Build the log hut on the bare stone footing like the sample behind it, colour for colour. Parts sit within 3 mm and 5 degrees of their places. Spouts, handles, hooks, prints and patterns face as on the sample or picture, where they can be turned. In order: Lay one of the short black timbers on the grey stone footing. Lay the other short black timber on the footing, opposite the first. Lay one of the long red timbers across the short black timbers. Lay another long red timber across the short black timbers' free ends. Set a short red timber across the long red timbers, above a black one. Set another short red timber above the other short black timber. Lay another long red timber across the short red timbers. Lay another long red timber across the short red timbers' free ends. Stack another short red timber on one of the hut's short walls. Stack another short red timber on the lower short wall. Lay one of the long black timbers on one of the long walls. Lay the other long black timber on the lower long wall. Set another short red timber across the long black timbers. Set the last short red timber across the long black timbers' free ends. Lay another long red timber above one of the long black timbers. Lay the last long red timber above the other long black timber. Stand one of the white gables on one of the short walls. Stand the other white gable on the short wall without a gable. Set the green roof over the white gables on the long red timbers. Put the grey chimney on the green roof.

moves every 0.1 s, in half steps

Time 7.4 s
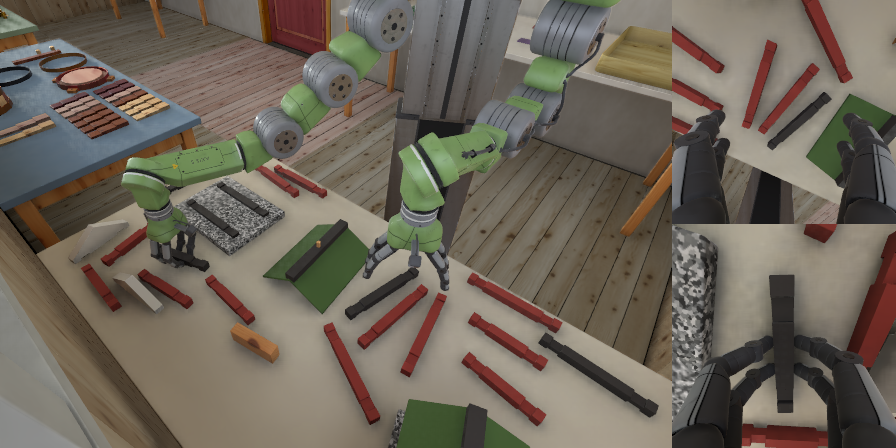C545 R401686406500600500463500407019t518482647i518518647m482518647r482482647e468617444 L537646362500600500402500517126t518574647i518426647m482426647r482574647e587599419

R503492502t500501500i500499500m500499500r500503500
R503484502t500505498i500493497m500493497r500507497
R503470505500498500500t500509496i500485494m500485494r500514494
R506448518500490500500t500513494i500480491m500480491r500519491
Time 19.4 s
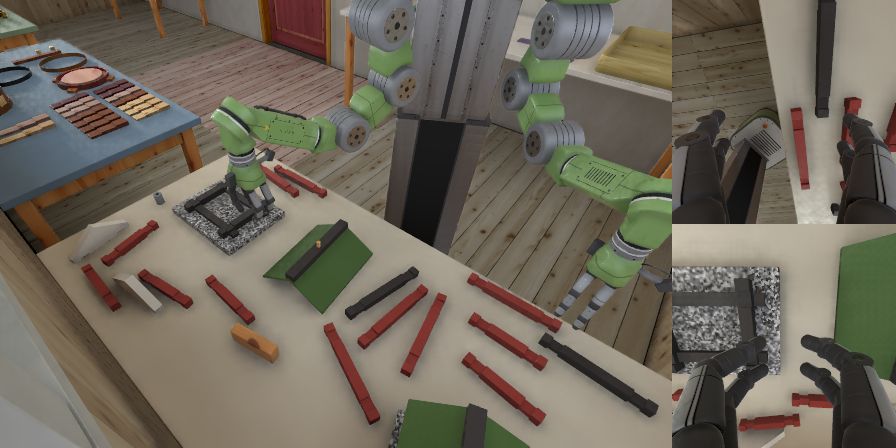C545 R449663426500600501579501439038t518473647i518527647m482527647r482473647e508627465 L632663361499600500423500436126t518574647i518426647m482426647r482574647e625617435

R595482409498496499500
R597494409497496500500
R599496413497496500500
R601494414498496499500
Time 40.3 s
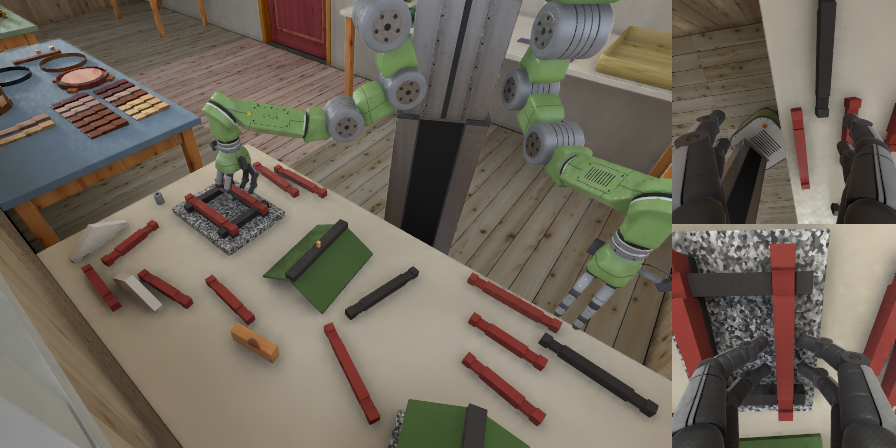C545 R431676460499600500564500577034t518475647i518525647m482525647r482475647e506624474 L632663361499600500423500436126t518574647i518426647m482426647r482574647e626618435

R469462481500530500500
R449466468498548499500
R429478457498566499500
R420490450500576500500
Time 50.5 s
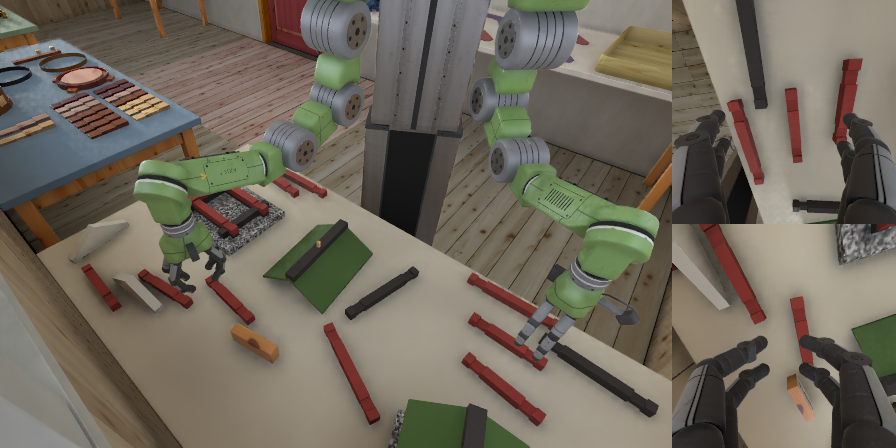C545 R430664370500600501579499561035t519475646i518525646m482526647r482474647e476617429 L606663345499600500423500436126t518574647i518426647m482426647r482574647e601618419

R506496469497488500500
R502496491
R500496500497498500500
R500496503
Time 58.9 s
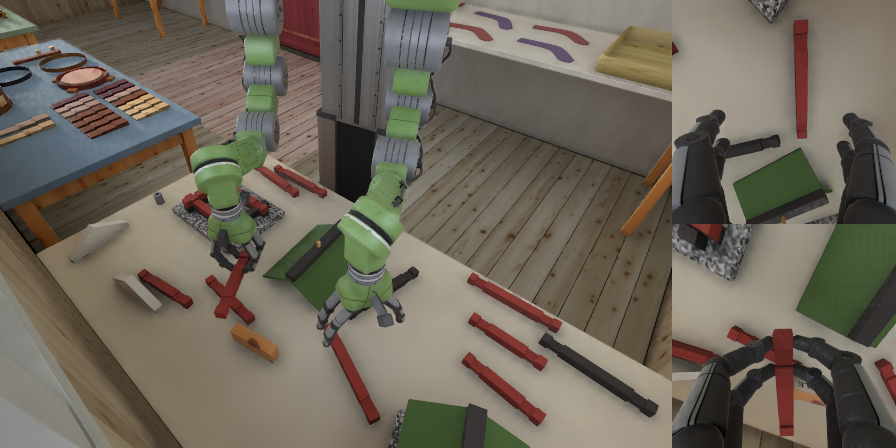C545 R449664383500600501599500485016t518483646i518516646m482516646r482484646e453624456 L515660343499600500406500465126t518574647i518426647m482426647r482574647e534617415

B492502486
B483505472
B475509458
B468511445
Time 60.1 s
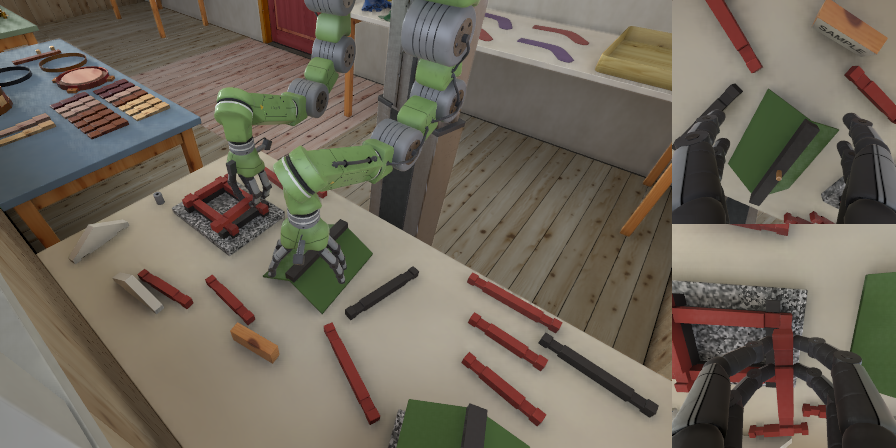C545 R446664441500600500582500442016t518483646i518516646m482516646r482484646e482624504 L487660376500600501401500511126t518574647i518426647m482426647r482574647e535617431

Rt501512495i499484493m499483493r499518492 B483506471
B492502485
hold
hold
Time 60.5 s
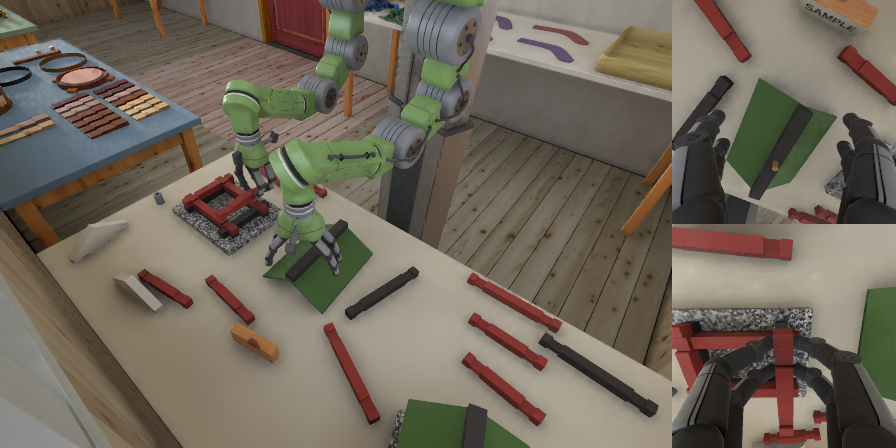C545 R447664447500600500578500438016t519484646i518516646m482516646r482484646e487624509 L484660381500600501401499517126t518574647i518426647m482426647r482574647e536617433

hold
hold
hold
hold
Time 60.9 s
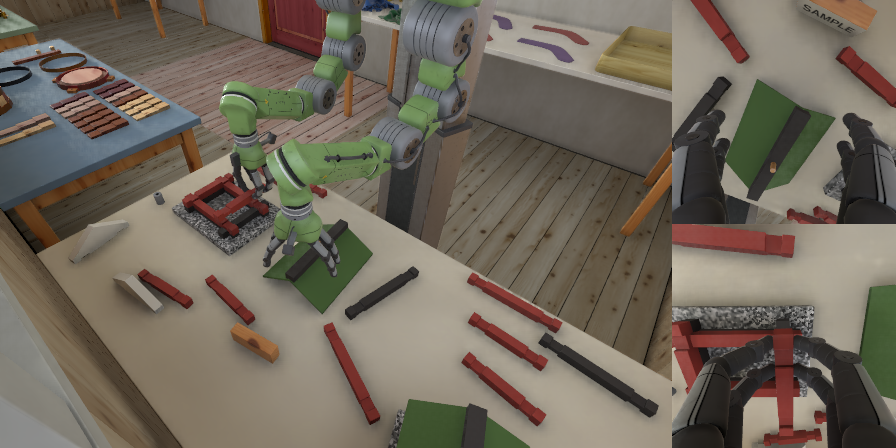C545 R447664447500600500578500438016t519484646i518516646m482516646r482484646e487624509 L484660380500600501401500517126t518574647i518426647m482426647r482574647e536617433

hold
hold
R496508502500502500500
R495520503500504500500
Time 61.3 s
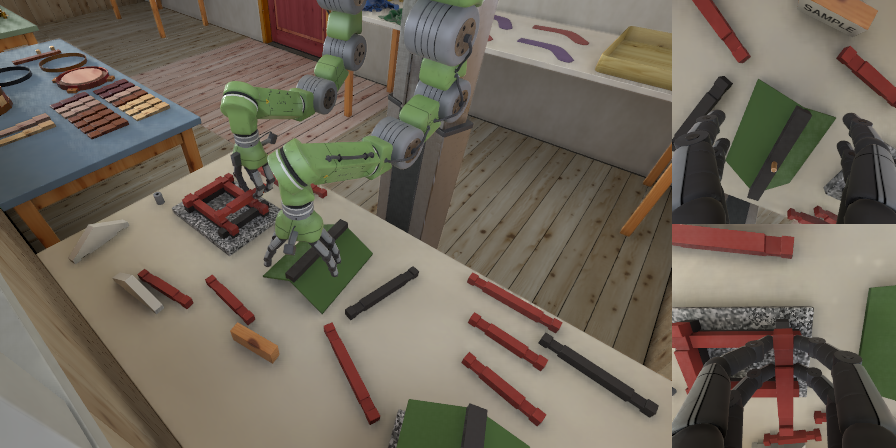C545 R447665447500600500578500437016t519484646i518516646m482516646r482484646e486625509 L484660380500600501401500517126t518574647i518426647m482426647r482574647e536617433

R498526503
R499522502
R500512503
R500502503
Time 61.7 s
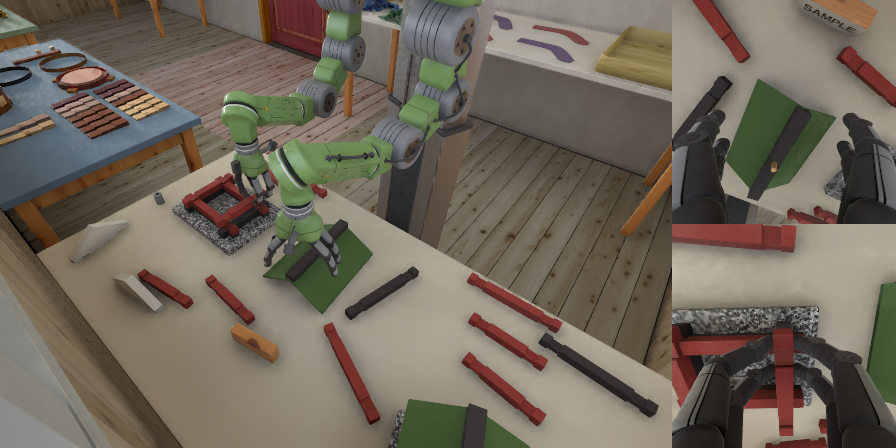C545 R446670447500600500577500436016t519484646i518516646m482516646r482484646e486627509 L484660380500600501401500517126t518574647i518426647m482426647r482574647e536617433

hold
hold
hold
R503500502
R503506502
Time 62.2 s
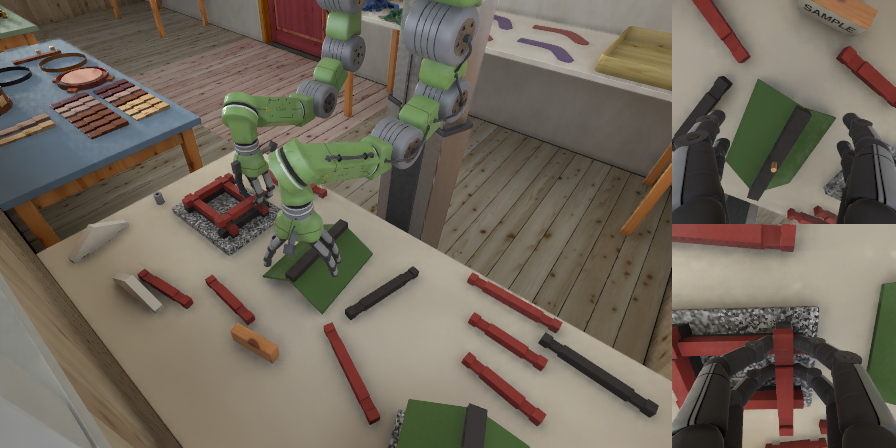C545 R446671447500600500577500436016t519484646i518516646m482516646r482484646e487628510 L484660380500600501401500517126t518574647i518426647m482426647r482574647e536617433

R502510501
R500510503
R502508501
R500508503
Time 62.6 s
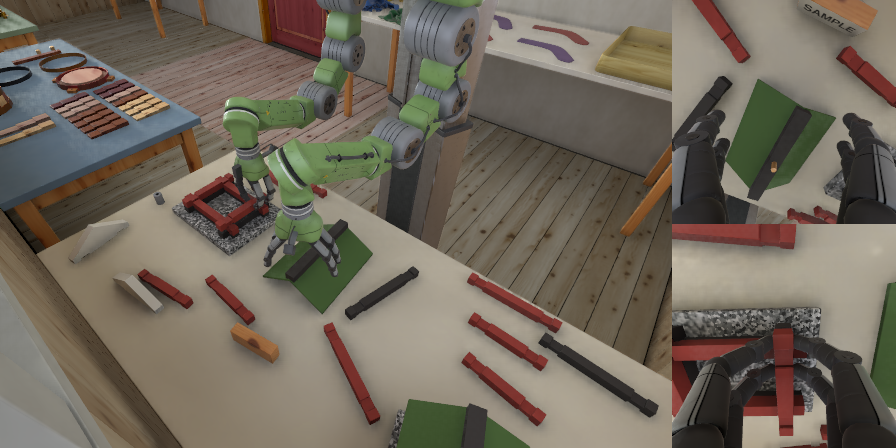C545 R446673447500600500577500436016t519484646i518516646m482516646r482484646e487629510 L484660380500600501401500517126t518574647i518426647m482426647r482574647e536617433

R500506503
R500504503
R502504501
hold
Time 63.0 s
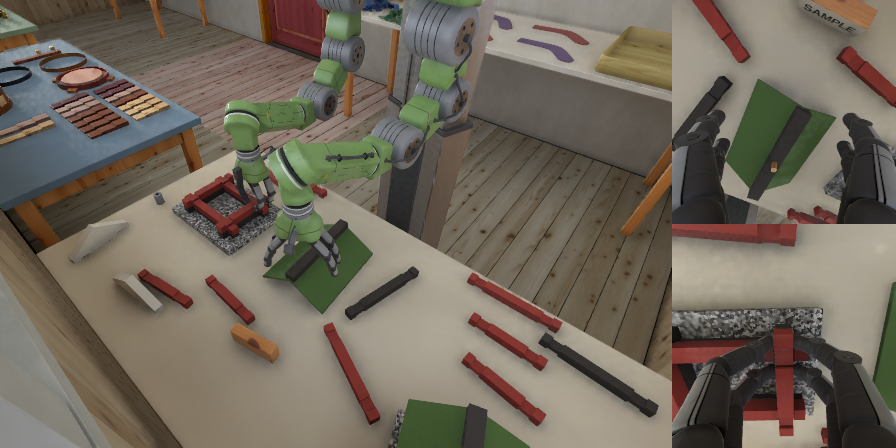C545 R446675447500600500577500436016t519484646i518516646m482516646r482484646e487630510 L484660380500600501401500517126t518574647i518426647m482426647r482574647e536617433

hold
hold
Rt500508497i500488496m500488496r500513496 L504496498500498500500t500497500i500503500m500503500r500497500
R502496504t500502499i500496499m500496499r500504499 L509496489500496500500t500491500i500509500m500509500r500491500
Rt500499500i500501500m500501500r500499500 L519496469500488500500t500488500i500512500m500512500r500488500
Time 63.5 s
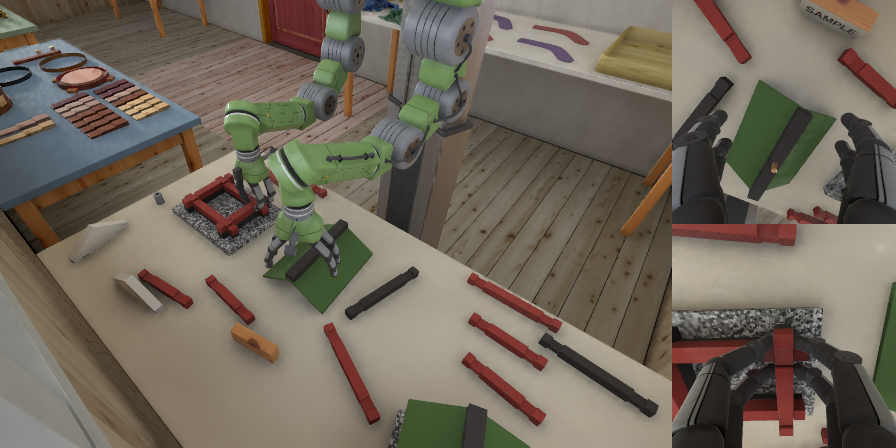C545 R446675447500600500577500436017t519483646i518516646m482516646r482484646e487630510 L484660380500600501401500516126t518572647i518428647m482428647r482572647e536616433

R500496503t500499500i500501500m500501500 L531496448498480499500t500490500i500511500m500511500r500489500
Rt500498500i500502500m500502500r500499500 L542496424498472499500t500493500i500511500m500511500r500489500
Rt500498500i500502500m500502500r500498500 L552500408498466499500t500495500i500511500m500511500r500489500
R502494501t500495500i500506500m500506500r500494500 L558510398499462502500t500495500i500511500m500511500r500489500
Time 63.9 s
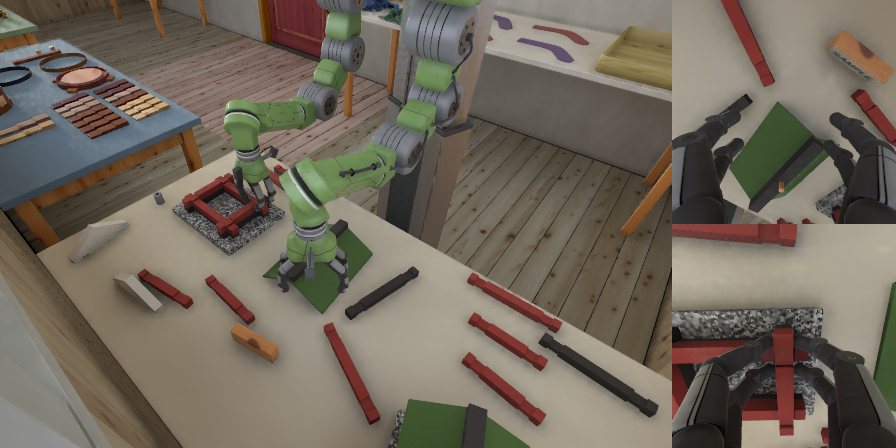C545 R446675447500600500577500436022t519481646i518519646m482519647r482481647e487630510 L492660364500600501400500496097t518558647i518445647m482445647r482555647e536616425

R502490501 L559522396497462500500t500494500i500511500m500511500r500489500
R502480504 L558540398498462499500t500493500i500511500m500511500r500489500
R504468508t500498500i500502500r500498500 L555556401498464499500t500492500i500511500m500511500r500489500
R511450521 L548560416497468500500t500491500i500512500m500512500r500488500
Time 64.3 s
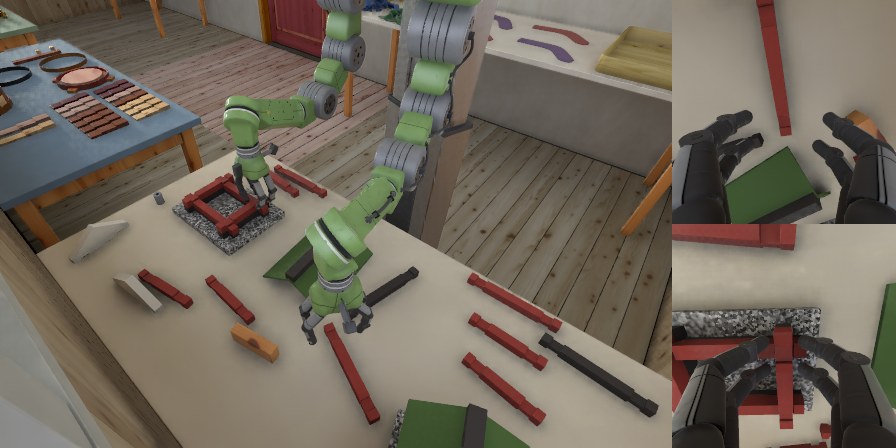C545 R446671448500600500577500436032t519476646i518524646m482524647r482476647e487629510 L504669343500600502405501470075t518550647i518458647m482458647r482542647e536617411

R523440541 L539554434497474500500t500491500i500512500m500512500r500488500
R543454572 L525534461497484500500t500491500i500511500m500511500r500489500
R557478599 L512516481494492501500t500490500i500505500m500505500r500495500
R566494613 Lt500488500i500504500m500504500r500496500
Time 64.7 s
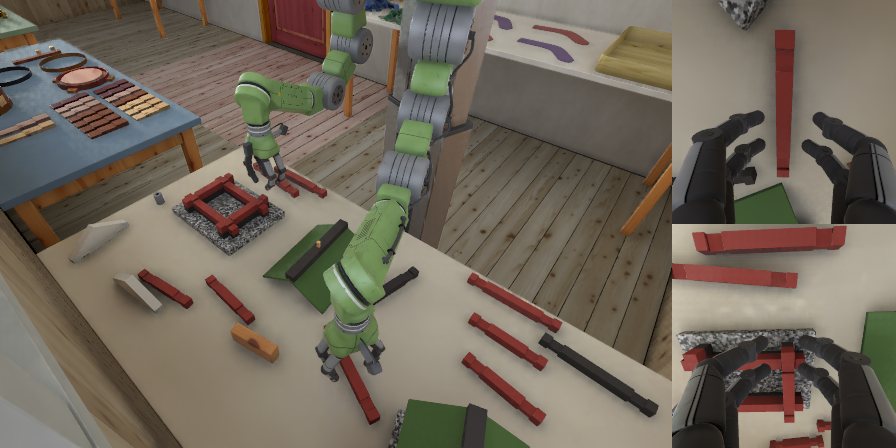C545 R452663457499600499577500436033t519475646i518524646m482524647r482476647e494626522 L510677332500600502409501458054t518540647i518470647m482470647r482530647e537619404

R568498617 L500498503497498500500t500499499i500503499m500503499r500497499
R561498604 L500496503t500497499i500509498m500509498r500491498
R551498586 Lt500497500i500501500m500501500r500499500
R534500557
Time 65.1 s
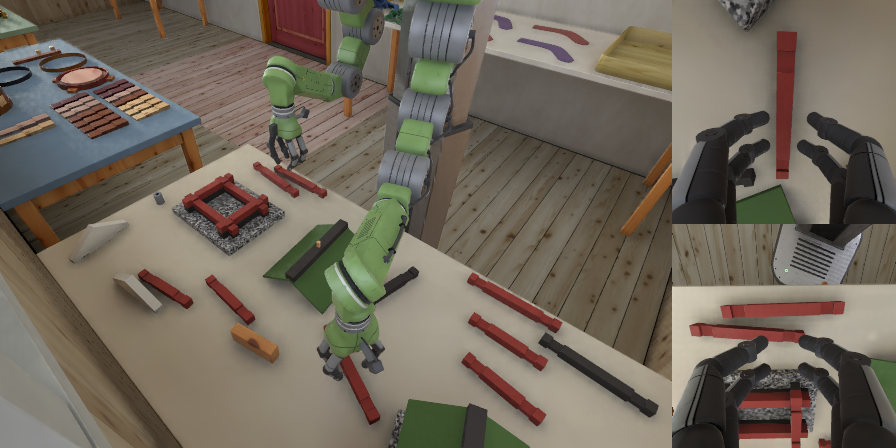C545 R467663481499600499577500437033t519475646i518524646m482524647r482476647e507627541 L510678332500600500410500457040t518532646i518476646m482476646r482524646e537619404

R518500532 Lt500496500
R509500515 Lt500497500
hold
hold
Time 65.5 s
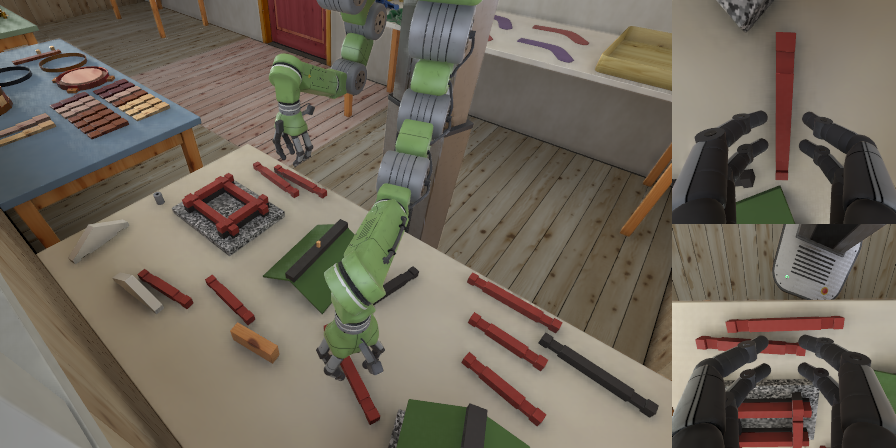C545 R469663485500600500577500436033t519475646i518524646m482524647r482476647e510626545 L510678332500600500410500457038t518528647i518473647m482473647r482527647e537619404

hold
R500496503
hold
L501496506
hold
L499494504
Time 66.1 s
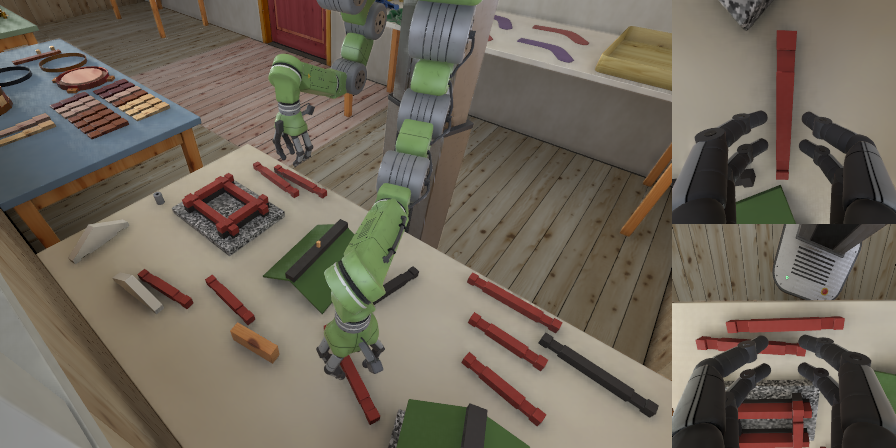C545 R469663485500600500577500436033t519475646i518524646m482524647r482476647e510626545 L510678332500600500410500457038t518527647i518473647m482473647r482527647e537619405

hold
hold
hold
L502516504t500495500i500505500m500505500r500495500
L502536504500502500500
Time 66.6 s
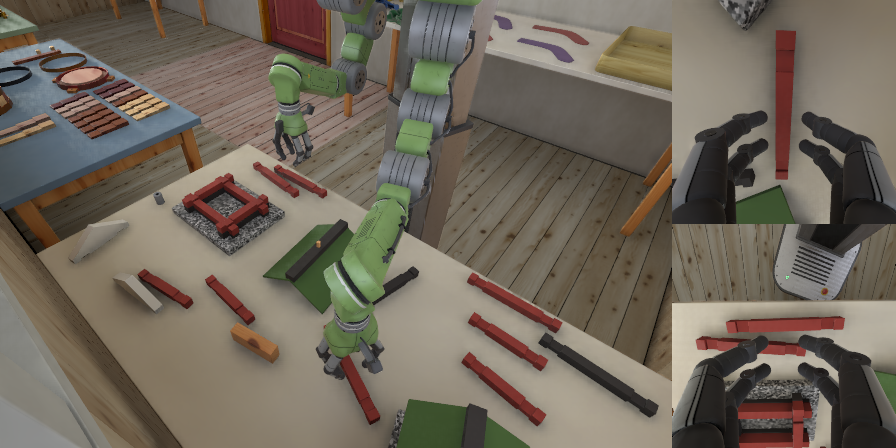C545 R469663485500600500577500436033t519475646i518524646m482524647r482476647e510626545 L510679333500600500410500457036t518526647i518474647m482474647r482526647e537619405

L502540504t500495500i500505500m500505500r500495500
L502530501t500495500i500505500m500505500r500495500
L502516501t500495500i500505500m500505500r500495500
L500504503t500495500i500505500m500505500r500495500
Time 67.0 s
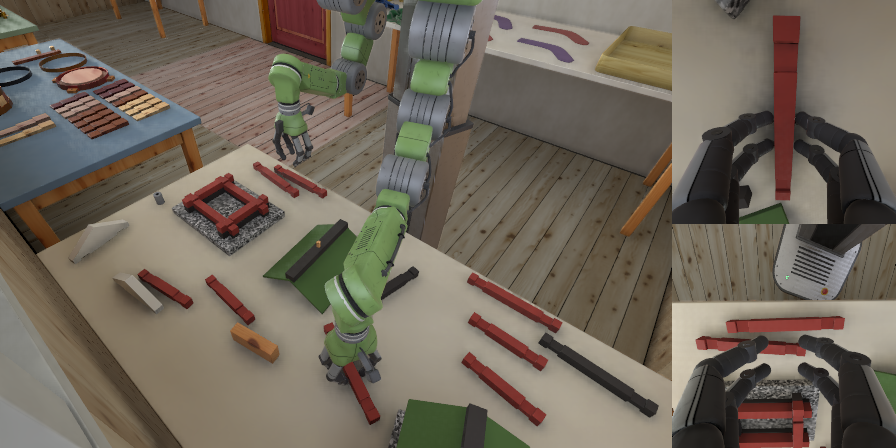C545 R469663485500600500577500436033t519475646i518524646m482524647r482476647e510626545 L510686332500600500409500458022t518519647i518481647m482481647r482519647e537621405

Lt500495500i500505500m500505500r500495500
L500494503t500499500i500501500m500502500r500499500
L500486503t500496498i500508497m500507497r500493497
L499472504t500491496i500515494m500514494r500486494
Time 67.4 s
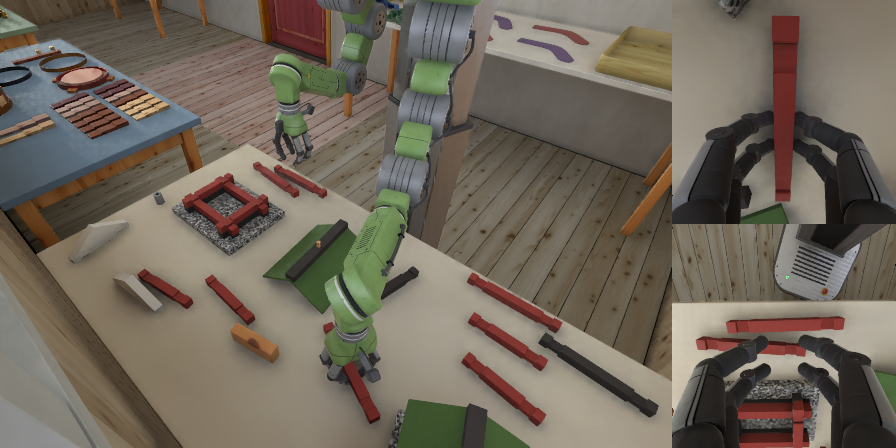C545 R469663485500600500577500436033t519475646i518524646m482524647r482476647e510626545 L510686333500600500409500457019t518517647i518482647m482483647r482517647e537621405

L490444515500498500500t500487495i500519492m500519492r500481492
L476418530500496500500
L455404554500494500500t500488495
L436404574500492500500
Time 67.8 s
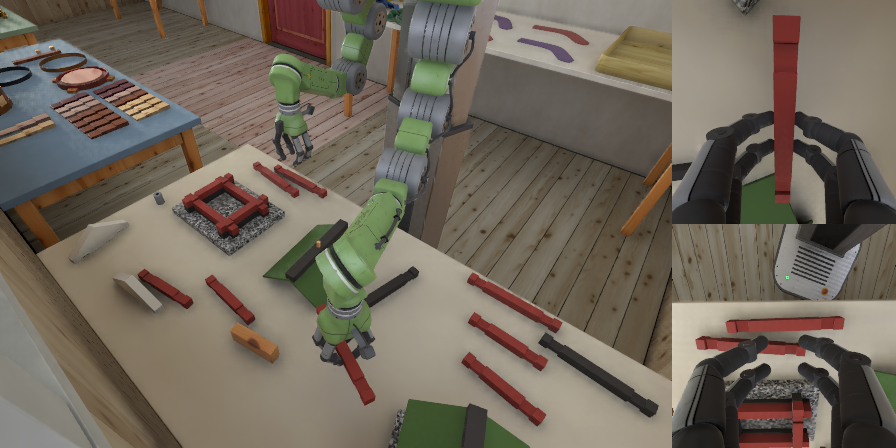C545 R469663485500600500577500436033t519475646i518524646m482524647r482476647e510626545 L505672338500600499411499455016t518516646i518484646m482484646r482516646e536619409

L423424587501490498500
L418448594503490500500
L414472596503490500500
L416488597503488500500
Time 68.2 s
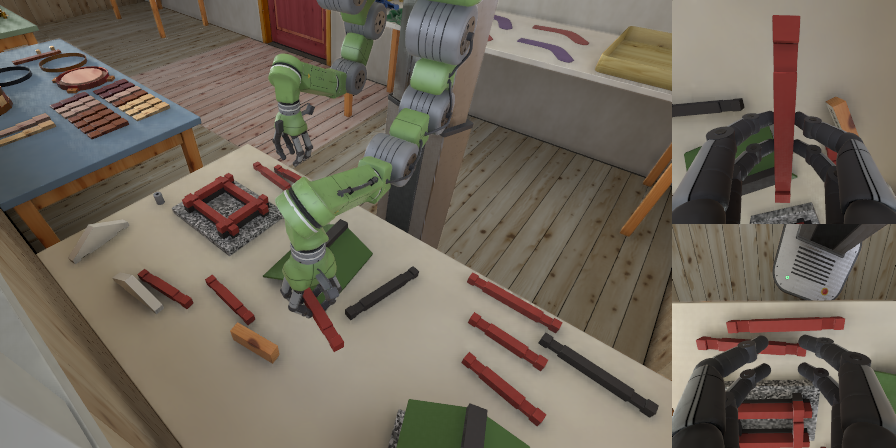C545 R469663485500600500577500436033t519475646i518524646m482524647r482476647e510626545 L488661356500600499414500449016t518516646i518484646m482484646r482516646e531617418

L417496595503488500500
L417496595502488501500
L417496595500490500500
L419496596500490500500
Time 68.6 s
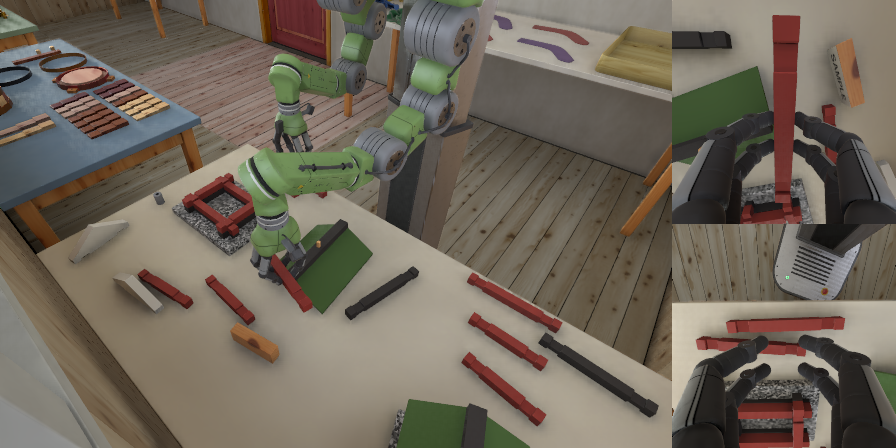C545 R469663485500600500577500436033t519475646i518524646m482524647r482476647e510626545 L471660376501600499419500442016t518516646i518484646m482484646r482516646e525619426

L417496595502490501500
L417496595502488501500
L417496595502488501500
L420496595502490501500
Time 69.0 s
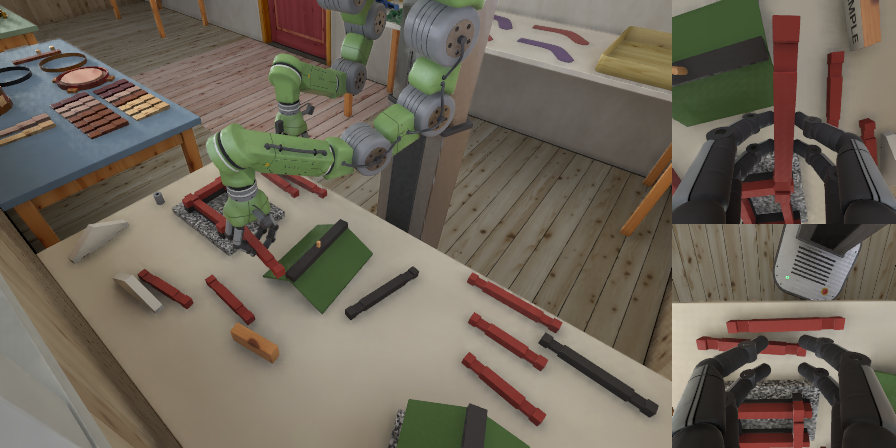C545 R469663485500600500577500436033t519475646i518524646m482524647r482476647e510626545 L453660396501600500424500435016t518516646i518484646m482484646r482516646e517620431

L420498595502490501500
L418500594500490503500
L418506594500488503500
L420510592502488501500
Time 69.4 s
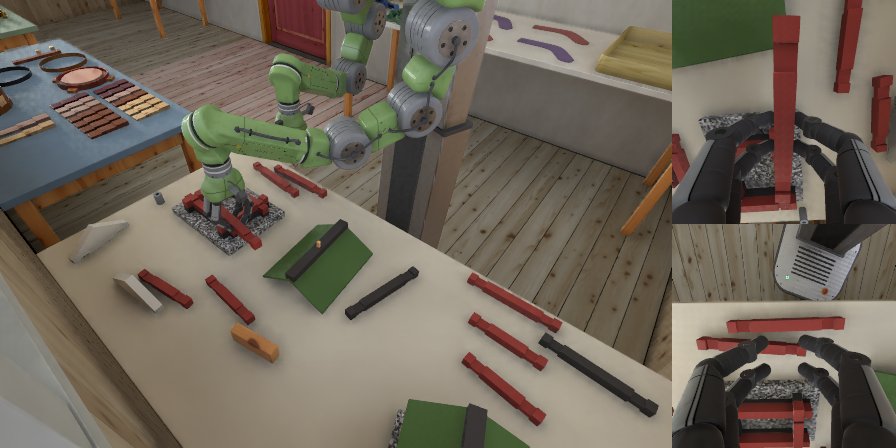C545 R469663485500600500577500436033t519475646i518524646m482524647r482476647e510626545 L436662415501600500429500430016t518516646i518484646m482484646r482516646e507619437

L420516592502490501500
L422520589500490503500
L432520579500490503500
L445514563500492503500
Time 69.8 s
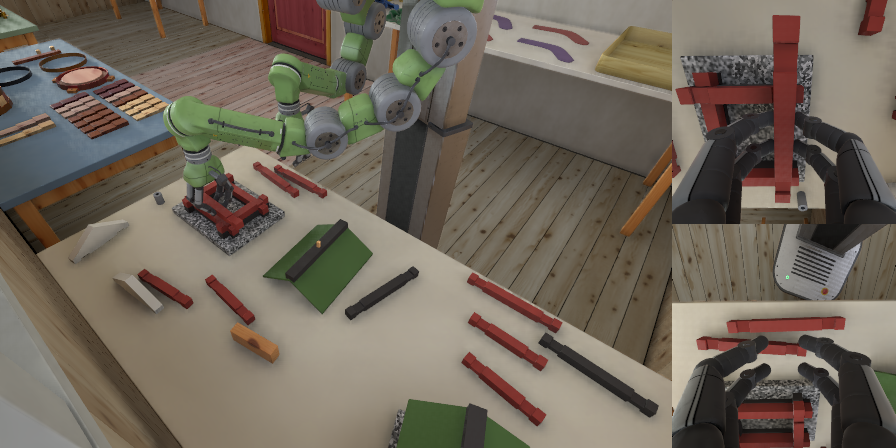C545 R469663485500600500577500436033t519475646i518524646m482524647r482476647e510626545 L420666434501600500435501424016t518516646i518484646m482484646r482516646e494616444

L466508540
L485504519500498503500
L496500505
hold
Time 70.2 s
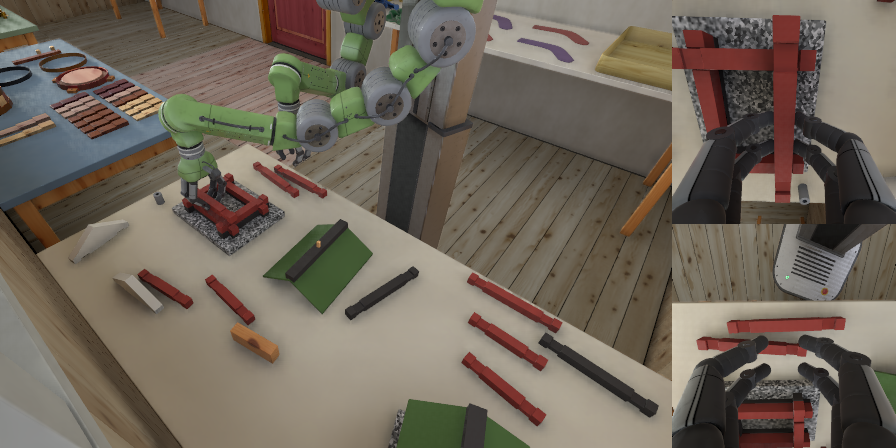C545 R469663486500600500577500436033t519475646i518524646m482524647r482476647e510626545 L414668440501600500436500423016t518516646i518484646m482484646r482516646e491614446

hold
hold
hold
hold
L504496498
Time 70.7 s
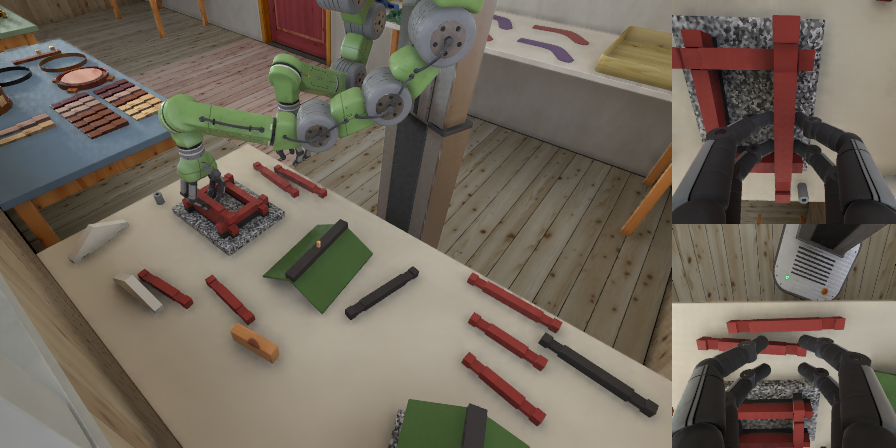C545 R469663485500600500577500436033t519475646i518524646m482524647r482476647e510626545 L414668440500600500436500423016t518516646i518484646m482484646r482516646e491614446

L505496497
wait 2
L503496500
hold
L503498500
